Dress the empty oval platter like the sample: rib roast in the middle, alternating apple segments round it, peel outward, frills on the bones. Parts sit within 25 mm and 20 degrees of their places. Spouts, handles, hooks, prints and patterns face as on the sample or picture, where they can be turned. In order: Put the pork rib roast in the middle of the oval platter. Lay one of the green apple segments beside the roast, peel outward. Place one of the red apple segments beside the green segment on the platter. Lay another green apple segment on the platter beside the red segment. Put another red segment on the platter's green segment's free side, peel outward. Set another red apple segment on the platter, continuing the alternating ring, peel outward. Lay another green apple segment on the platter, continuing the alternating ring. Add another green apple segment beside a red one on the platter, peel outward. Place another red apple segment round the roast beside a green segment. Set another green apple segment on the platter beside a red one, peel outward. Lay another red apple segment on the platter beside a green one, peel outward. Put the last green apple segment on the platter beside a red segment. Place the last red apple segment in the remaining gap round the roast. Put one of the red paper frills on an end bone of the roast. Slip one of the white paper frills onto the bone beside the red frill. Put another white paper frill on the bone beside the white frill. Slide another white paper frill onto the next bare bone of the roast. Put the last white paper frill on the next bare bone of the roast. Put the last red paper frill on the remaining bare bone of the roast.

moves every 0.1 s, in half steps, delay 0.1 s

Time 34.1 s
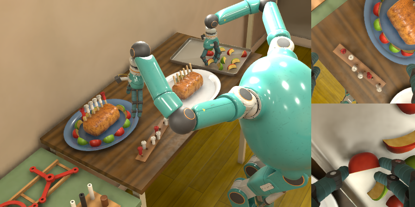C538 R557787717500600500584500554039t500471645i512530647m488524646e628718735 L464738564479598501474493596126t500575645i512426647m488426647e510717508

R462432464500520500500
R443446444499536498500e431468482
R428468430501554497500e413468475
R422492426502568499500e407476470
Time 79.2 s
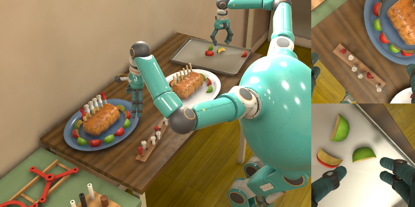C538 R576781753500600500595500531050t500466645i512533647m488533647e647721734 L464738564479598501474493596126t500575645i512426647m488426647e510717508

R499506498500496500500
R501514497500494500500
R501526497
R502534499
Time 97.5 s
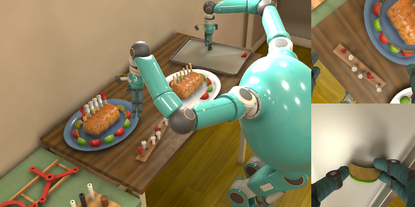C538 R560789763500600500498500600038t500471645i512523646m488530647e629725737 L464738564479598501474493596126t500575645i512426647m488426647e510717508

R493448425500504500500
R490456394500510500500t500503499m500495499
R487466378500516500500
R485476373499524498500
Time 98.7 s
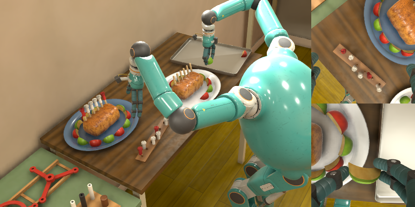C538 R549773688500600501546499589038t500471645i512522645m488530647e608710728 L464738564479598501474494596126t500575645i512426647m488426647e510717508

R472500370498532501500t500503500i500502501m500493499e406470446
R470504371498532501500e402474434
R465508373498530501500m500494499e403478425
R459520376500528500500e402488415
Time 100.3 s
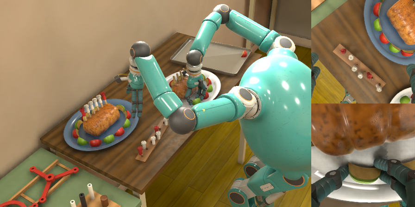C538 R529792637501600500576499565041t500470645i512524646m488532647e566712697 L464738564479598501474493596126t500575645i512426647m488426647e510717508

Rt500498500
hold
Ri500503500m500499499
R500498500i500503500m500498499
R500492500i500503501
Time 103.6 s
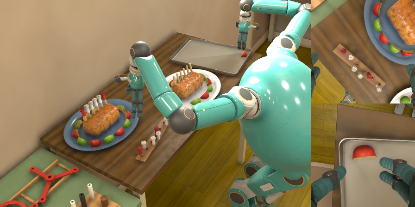C538 R604781742499600500462500408050t500466645i512533647m488533646e676729723 L464738564479598501474493596126t500575645i512426647m488426647e510717508

R501506489499512498500
R502516487499516498500
R501526489500512500500
R501534496
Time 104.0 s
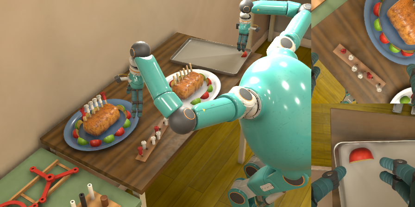C538 R605784740500600500454500411050t500466645i512533647m488533646e676729723 L464738564479598501474493596126t500575645i512426647m488426647e510717508

R500536500500502500500
R498530501
R497524499
R497520499
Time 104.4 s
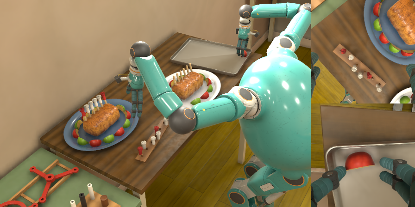C538 R604791740500600500453500412050t500466645i512533647m488533646e676729723 L464738564479598501474493596126t500575645i512426647m488426647e510717508

R496512499
R497506499t500507500i500493500m500494500
R498504501t500512500i500488500m500488500
R500504500t500512500i500488500m500488500
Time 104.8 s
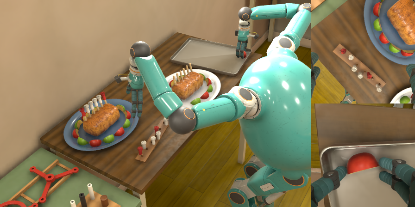C538 R604793739500600500453500411042t500470646i512529647m488528646e675728723 L464738564479598501474493596126t500575645i512426647m488426647e510717508

Rt500501499i500498499m500501500
Rt500504498i500495498m500503500
Rt500505497i500494497m500503499
Rt500508498i500492498m500497499
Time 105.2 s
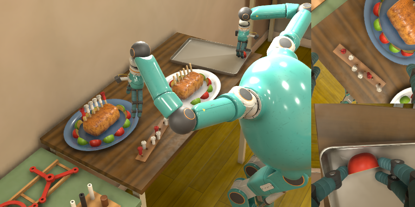C538 R604793739500600500453500411040t500470645i512529647m488526646e675728723 L464738564479598501474493596126t500575645i512426647m488426647e510717508

R500500500
R500496500
R500488500m500499500
R499474498e504506499
R496464493e499508503
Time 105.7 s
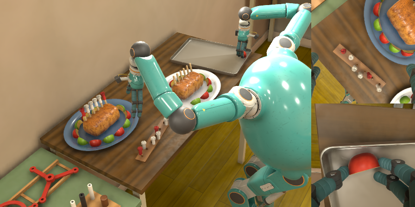C538 R604791739500600500454500411038t500471645i512530647m488523646e676729723 L464738564479598501474493596126t500575645i512426647m488426647e510717508

R488458483502496499500
R479456467502486499500
R470462451500468500500
R463468442498448501500
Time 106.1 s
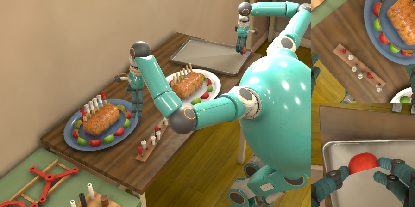C538 R600782734500600500460500408038t500471645i512530647m488523646e673727725 L464738564479598501474493596126t500575645i512426647m488426647e510717508

R461474437499430498500
R459480435499418498500
R459482435498414501500
R459484435498414501500
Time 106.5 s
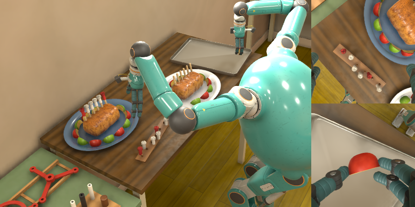C538 R592777720501600501514500401038t500471645i512530647m488523646e664722728 L464738564479598501474494596126t500575645i512426647m488426647e510717508

R459484435500414500500
R457486436500412500500
R457486436497412499500e435460508
R456486434497412499500e432456502
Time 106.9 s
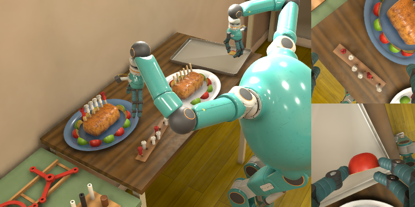C538 R583773706500600501571500430038t500471645i512530647m488523646e650715731 L464738564479598501474494596126t500575645i512426647m488426647e510717508

R456486434498414501500
R456490434498414501500
R455490435498412501500
R455490436498414501500e423468488
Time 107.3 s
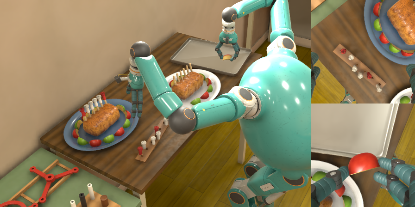C538 R573771692500600500599500488038t500471645i512530647m488523646e634707730 L464738564479598501474494596126t500575645i512426647m488426647e510717508

R455492436500414500500e421468483
R455492435500412500500e418474479
R455492436497414499500e420484479
R453494437498414501500e419490477
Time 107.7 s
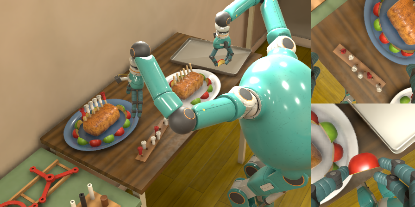C538 R563769678500600501586499551038t500471645i512530647m488523646e616701726 L464738564479598501474494596126t500575645i512426647m488426647e510717508

R453496437498414501500e420494472
R453494437498414501500e422500470
R453496437498414501500e423504467
R453498437500412500500e424506465
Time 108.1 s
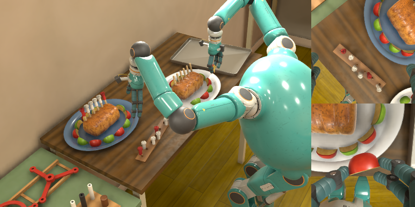C538 R553767664500600500538500593038t500471645i512530647m488523646e598701719 L464738564479598501474494596126t500575645i512426647m488426647e510717508

R451498438500412500500e425510461
R450500440498414501500e431514461
R450502440498412501500e433518458
R450504440498414501500e433522454
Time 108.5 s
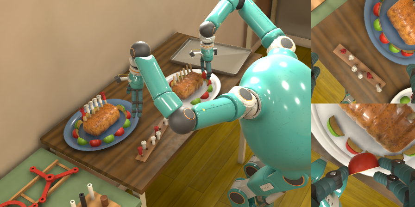C538 R542767651500600500473500596038t500471645i512530647m488523646e582703710 L464738564479598501474494596126t500575645i512426647m488426647e510717508

R449508443500414500500e438526454
R447512445500414500500e439532452
R444518448498412501500e442534449
R444526455498416501500e450536453
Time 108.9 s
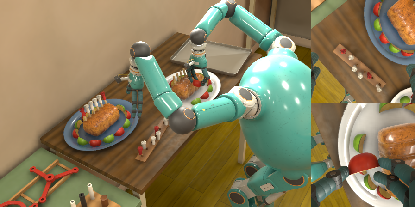C538 R530769638500600500420500560038t500471645i512530647m488523646e569710699 L464738564479598501474494596126t500575645i512426647m488426647e510717508

R446540467498426501500e457542461
R452550479500442500500e466544473
R467554494500464500500e479538488
R480550502500482500500
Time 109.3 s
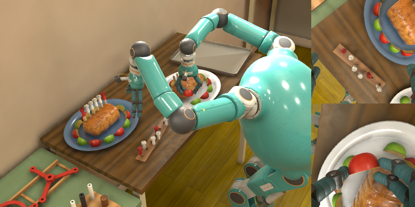C538 R519778632500600500401500515038t500471645i512530647m488523646e561719692 L464738564479598501474493596126t500575645i512426647m488426647e510717508

R489536504
R494518502
R498508501
R500502500499500503500
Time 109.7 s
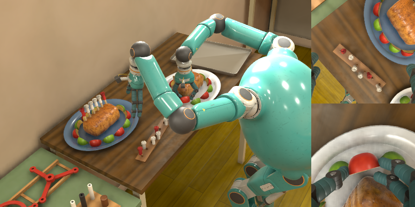C538 R517785633501600500401501511038t500471645i512530647m488523646e560722692 L464738564479598501474493596126t500575645i512426647m488426647e510717508

Rt500506499i500490498
hold
R500502500
R500508500502502499500
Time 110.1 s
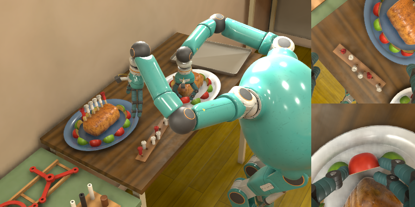C538 R517785633500600500401500510038t500471645i512530647m488523646e560722693 L464738564479598501474493596126t500575645i512426647m488426647e510717508

R500516500
R500526500
R500530500
R500524500
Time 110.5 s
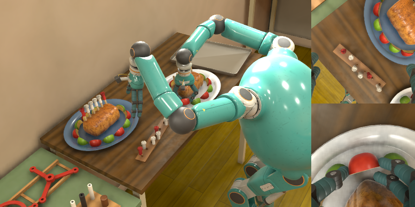C538 R517789633500600500401500511038t500471645i512530647m488523646e559725693 L464738564479598501474493596126t500575645i512426647m488426647e510717508

R500514500t500503500i500494499
R500508500t500501500i500499500
Rt500499500i500501500m500501500
Rt500498500i500503500m500503500
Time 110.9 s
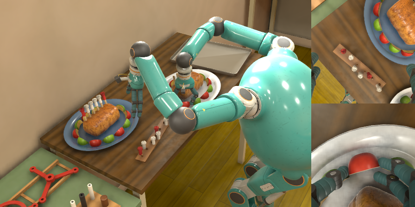C538 R517792633500600500401500511039t500470646i512530647m488523646e559726693 L464738564479598501474493596126t500575645i512426647m488426647e510717508

Ri500502500
hold
hold
R500494500i500499500m500504501
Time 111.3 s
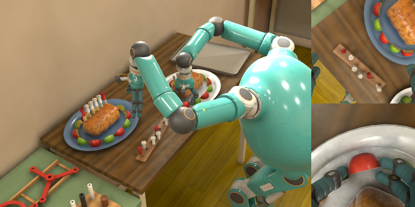C538 R517792633500600500401500511043t500469646i512532647m488526646e559726693 L464738564479598501474493596126t500575645i512426647m488426647e510717508

R500486500
R500466494m500504501
R500444487t500504500i500495500m500496500
R501420483t500505500i500494500
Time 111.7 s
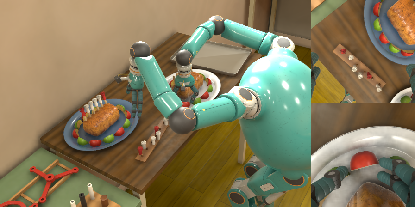C538 R517785632500600500401500511043t500469646i512531647m488529647e559722692 L464738564479598501474493596126t500575645i512426647m488426647e510717508

R502404485t500505500i500494500m500495500e509448482
R502386493i500498500m500498500e516438483
R501380504t500506499i500495499m500496499e519440486
R499390511t500501500i500498500m500499500e517450486
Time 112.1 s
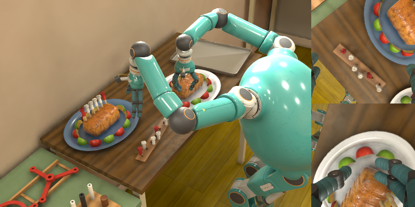C538 R517761630500600500401500511032t500475645i512525647m488524646e562710688 L464738564479598501474494596126t500575645i512426647m488426647e510717508

R498412515e516460491
R498450513
R499486509m500501500
hold
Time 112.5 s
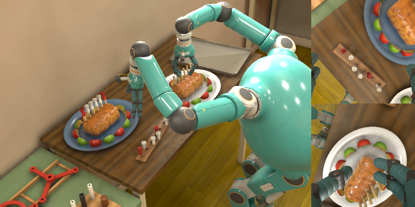C538 R517749633500600500401500511031t500475645i512524647m488524646e565705687 L464738564479598501474493596126t500575645i512426647m488426647e510717508

hold
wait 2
B500503503
B501509509
B502516516
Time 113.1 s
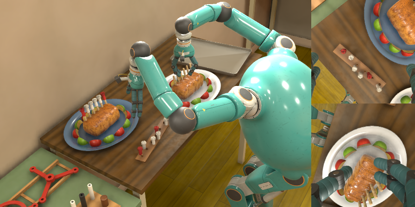C538 R516750632500600500401500511032t500475646i512524647m488524646e563705686 L464738562479598501473494596126t500575645i512426647m488426647e510717505

B503522521
B503526526
B503530531
B503533533
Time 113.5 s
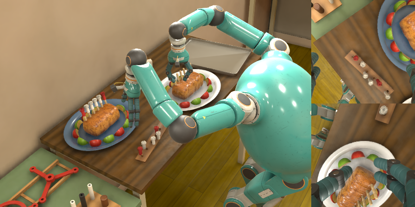C538 R508750617500600500400500504032t500475646i512524647m488524646e549705673 L460738544479598499467494594126t500575645i512426647m488426647e510717489

B504535535
B504535535
B504533534
B503531532
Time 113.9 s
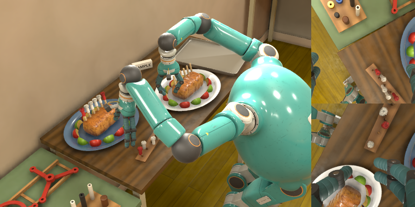C538 R496750593500600500400500493032t500475646i512524647m488524646e532705653 L456738516480598497457493590126t500575645i512426647m488426647e512717467

B503528529
B503524525
B502519519
B501513513
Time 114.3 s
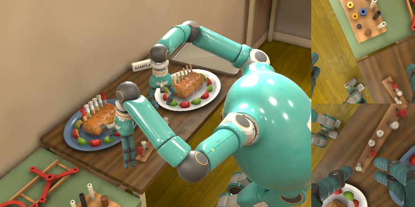C538 R490750574500600501401500485032t500475646i512524647m488524646e521705638 L456738493480598496450493586126t500575645i512426647m488426647e516717451

B501506506
hold
hold
hold
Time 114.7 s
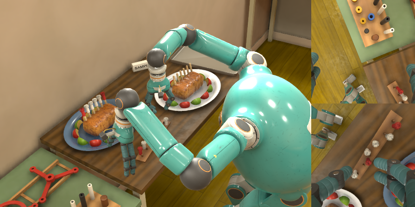C538 R488750571500600500401500483032t500475646i512524647m488524646e519705636 L457738489480598495448493585126t500575645i512426647m488426647e516717449

hold
hold
hold
R500500500500502500500
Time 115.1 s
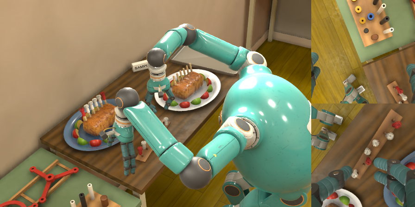C538 R489750571500600500401500484032t500475646i512524647m488524646e519705636 L457738489480598495448493585126t500575645i512426647m488426647e516717449

R500496500500510500500
R500494500500524500500
R498494507500546500500
R497496511500566500500t500502500i500498500m500497500
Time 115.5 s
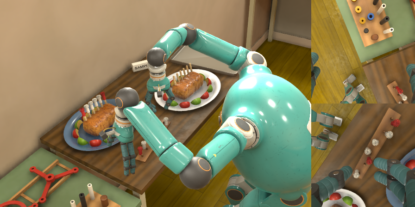C538 R488749571500600500400500497032t500475646i512524647m488524646e520704636 L457738489480598495448493585126t500575645i512426647m488426647e516717449

R497506516501580502500t500503499i500497499m500498500
R495520516501588502500t500502500i500498500m500498500e511486515
R493526517500590500500t500503499i500497499
R495526516500590500500t500499500i500501500m500501500
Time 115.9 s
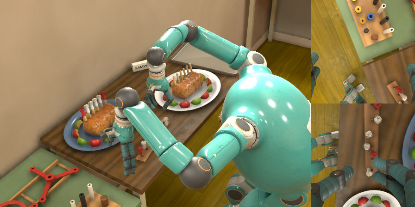C538 R487751574500600500416500554027t500477645i512522647m488522646e522701639 L457738489480598495448493585126t500575645i512426647m488426647e516717449

R495528516501590502500t500500501i500501500m500499500
R497528516501590502500i500501500
R497528516500590500500m500499500e509488510
R495528516500590500500e511486507
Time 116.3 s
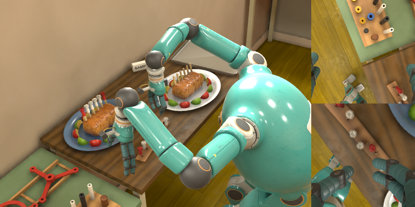C538 R487757578500600500468500595027t500477646i512522646m488521646e523700642 L457738489480598495448493585126t500575645i512426647m488426647e516717449

R494528514500590500500
R496528514500590500500
R496528514501590502500
R496530514501590502500
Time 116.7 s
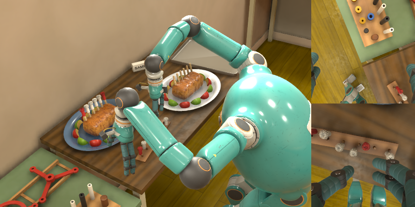C538 R485764581500600500534500594027t500478646i512522646m488521646e525698643 L457738489480598495448493585126t500575645i512426647m488426647e516717449

R497530511500590500500e507486496
R497530509500590500500e508484491
R498528507501584502500
R499524504500576500500
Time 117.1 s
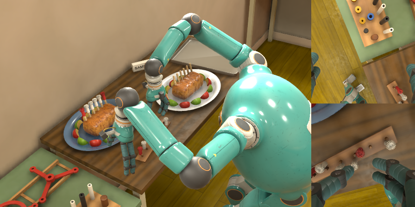C538 R485770583500600500585500553027t500478646i512522646m488521646e526695642 L457738489480598495448493585126t500575645i512426647m488426647e516717449

R499516503500556500500
R498512501500536500500
hold
R500500500500504500500
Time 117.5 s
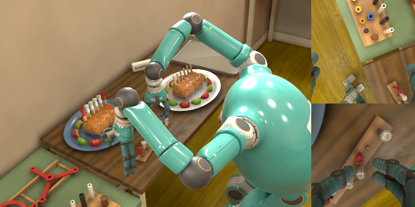C538 R485774584500600500598500518027t500478646i512522646m488521646e527695641 L457738489480598495448493585126t500575645i512426647m488426647e516717449

hold
hold
R492508494
R484518490
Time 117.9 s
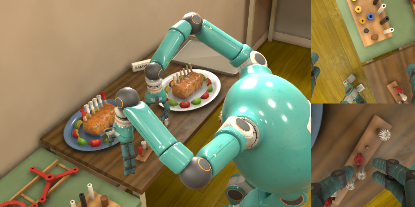C538 R484774583500600500598500518027t500478646i512522646m488521646e526695641 L457738489480598495448493585126t500575645i512426647m488426647e516717449

R489534493
R496544499
R500550500
R500548500t500506499i500497500m500496500
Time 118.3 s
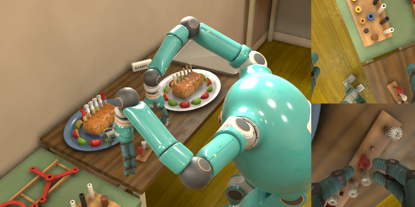C538 R482783582500600500598500518027t500478646i512522646m488521646e523699639 L457738489480598495448493585126t500575645i512426647m488426647e516717449

R500536500i500496500
R500524500i500496500m500496500
Rt500503500i500496500m500496500
Rt500499500i500499500m500499500
